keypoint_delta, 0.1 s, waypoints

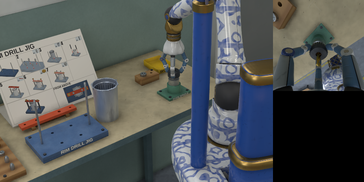R 120 874 1685, 0 100 -1, 77 0 -63, 48, tips 0 -32 147, 28 16 147, -28 16 147. Base. Camera 982, -2 50 87, 100 5 0

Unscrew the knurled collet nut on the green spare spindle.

R500501499510499486490500516t500510497i487492494m514492494 B500500500
